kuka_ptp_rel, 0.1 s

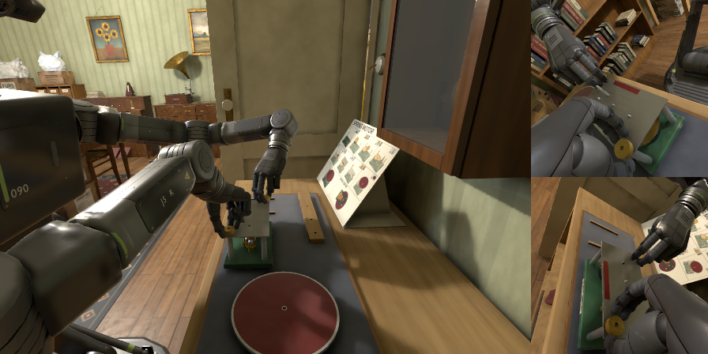R joints 84 27 -80 107 68 -59 17, 458 49 116, 2 4 -100, 43 90 5, 27, tips 15 26 124, 23 67 126, 6 68 125, -10 40 66, -21 39 59. L joints 78 35 -57 62 105 -102 -88, 541 218 115, -2 -4 -100, 44 90 -4, 27, tips 15 -26 124, 24 -68 125, 6 -68 125, -10 -41 66, -22 -39 59. Torso joints 201. Base. Camera 563 -472 431, -3 94 -35, 100 2 -3

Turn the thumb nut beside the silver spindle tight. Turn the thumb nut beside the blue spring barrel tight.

R: PTP_REL {A1 -0.18, A2 -0.27, A3 -0.16, A4 1.67, A5 -1.35, A6 -0.57, A7 2.12}
R: GRIP(26.4)
L: PTP_REL {A1 1.00, A2 -2.08, A3 -0.35, A4 -3.35, A5 -0.72, A6 -0.28, A7 -1.14}
L: GRIP(27.1)
